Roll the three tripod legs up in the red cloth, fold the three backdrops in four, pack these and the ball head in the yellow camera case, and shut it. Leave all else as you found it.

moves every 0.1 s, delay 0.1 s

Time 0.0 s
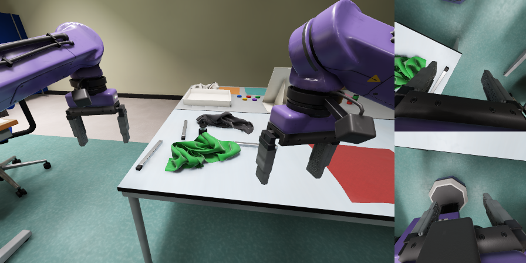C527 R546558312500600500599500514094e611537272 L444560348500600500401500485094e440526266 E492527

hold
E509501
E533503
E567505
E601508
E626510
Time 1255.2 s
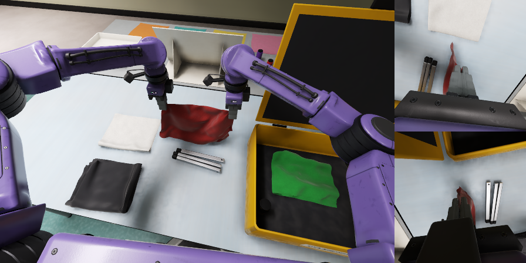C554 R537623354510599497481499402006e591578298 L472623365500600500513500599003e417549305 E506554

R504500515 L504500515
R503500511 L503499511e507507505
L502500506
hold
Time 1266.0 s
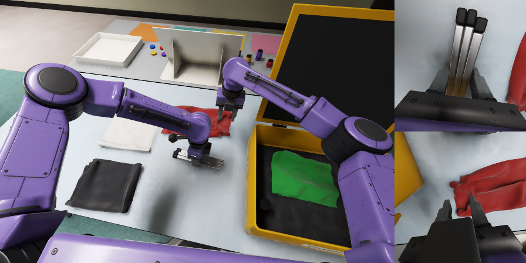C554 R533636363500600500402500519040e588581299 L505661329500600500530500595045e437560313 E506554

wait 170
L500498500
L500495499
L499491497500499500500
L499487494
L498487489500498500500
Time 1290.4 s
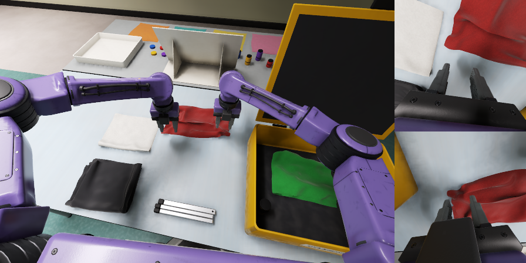C554 R531647360500600500401500513040e588587298 L475644355500600500600500495045e412561307 E506554

L497510522501511500500
hold
R500500499
hold
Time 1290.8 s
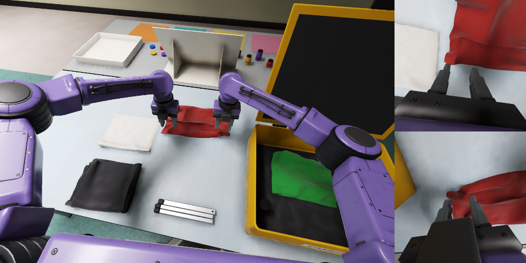C554 R531648360500600500401500513040e587587298 L474648362500600500599500483042e415565309 E506554

hold
R500500500
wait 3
R499503500500499500500 L500503500
R499506500 L500506501
R498513499500498500500 L501513500499501499500e500511501
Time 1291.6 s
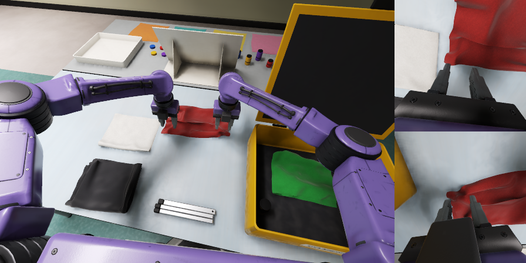C554 R531648360500600500401500512040e587587298 L474648362500600501599500483042e415566309 E506554

R498517499500497500500 L501518500
R498521499500497500500e497514497 L501521499500502499500
R498521499501497500500 L501521500
R499519499 L501519499500501500500
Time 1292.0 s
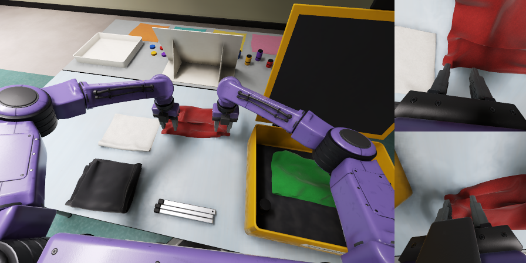C554 R530653359500600499400500510040e586590298 L475653362501600500598499482042e416569310 E506554

R499516499 L501517500
R499513499 L500513500
R499509499 L500509500
R499506499 L500505500
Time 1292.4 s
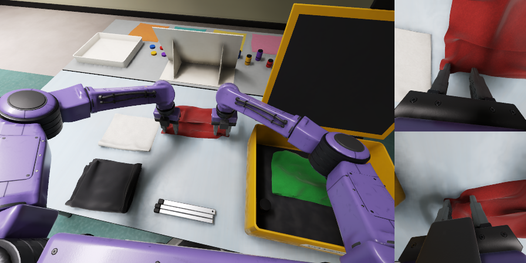C554 R530659359500600500400500508040e586593297 L475659362500600500598500481042e417572310 E506554

L500503500
R501503500
hold
hold
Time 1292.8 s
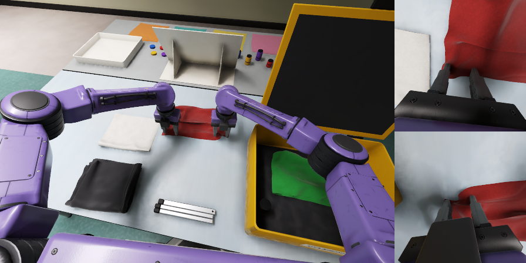C554 R530660359500600500400500508040e585594297 L475660362501600500598499481042e417573310 E506554

hold
hold
hold
R500500500
R500501500 L500501500
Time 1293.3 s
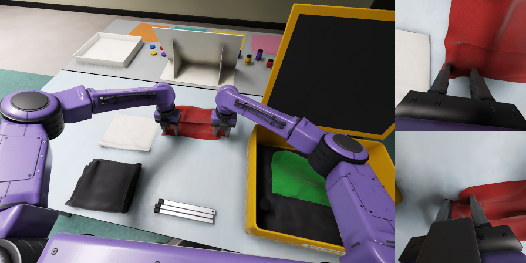C554 R530660359500600500400500508040e585594297 L475660362501600500598499481042e417573310 E506554

R500502500 L500502500
R500504500 L500504500
R500504500 L500504500
R500505500 L500504500
R500504500500500500497 L500504500500500500495
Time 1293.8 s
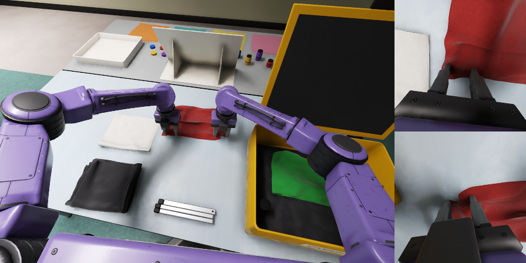C554 R530661359500600500400500508040e585594297 L475661362501600500598499481042e418573310 E506554

R499504500 L501504500
R498505500500500500494 L502504500500500500495
R498504500 L503504499
R497504500499500500495 L503504499500500500495
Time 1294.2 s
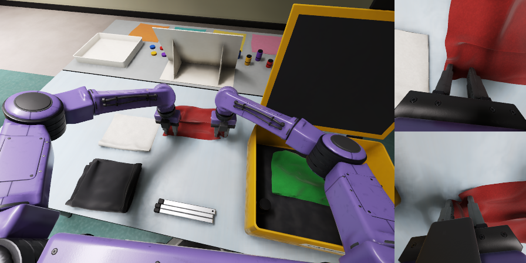C554 R530662360500600501400500508031e585594298 L475662363500600500598500481032e418574311 E506554

R497504501 L504504499
R497504501499500501494 L504504500500500500494
R496503501 L504503500
R496503500500500501495 L503503500499500500495
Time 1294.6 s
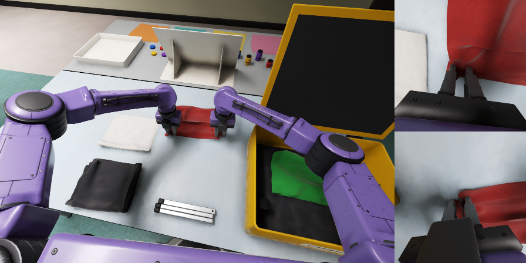C554 R529662360501600500400501508021e584594298 L476662363500600500598500481021e419573311 E506554

R496504500 L503503500
R497504500500500500494 L503503500499500499494
R496504501 L503504499
R496504501500500500497 L504503499500500499497
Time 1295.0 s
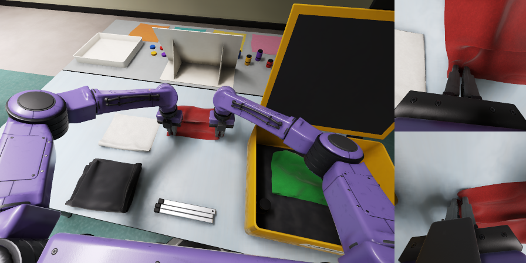C554 R528661360500600500400500508011e583594298 L477662363500600500598500481011e420573312 E506554

R496503501 L504504499500500500500
R497504500500500500495 L504504500500500500495
R497504500 L503503500
R497504500 L503503500
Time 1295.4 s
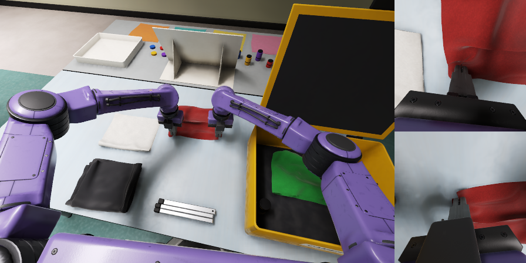C554 R527661360501600501400500508002e582594298 L478662362500600500598500481002e420573312 E506554

hold
L502504500
R499503501
hold
hold
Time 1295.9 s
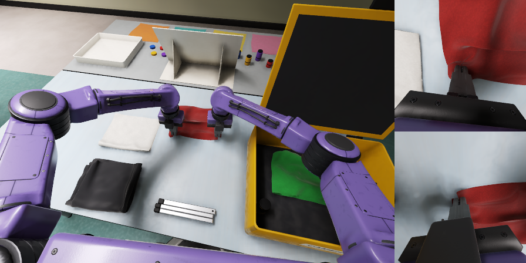C554 R526661360501600501400501508002e582594299 L478662362500600500598500481002e420573312 E506554

L501503500
R500501500 L501501500
R500498500499501501500 L501497500
R500493499 L501492500
R500486499499502501500 L501485500
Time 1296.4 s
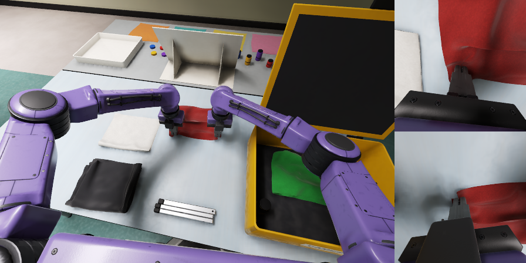C554 R526661359500600500400500508002e582593298 L479661362500600500598500481002e420573311 E506554

R500479498 L501479500
R500472497500502500500 L501472499
R500467497500502500500e506487502 L500467499
R500461496500502500500 L500461499
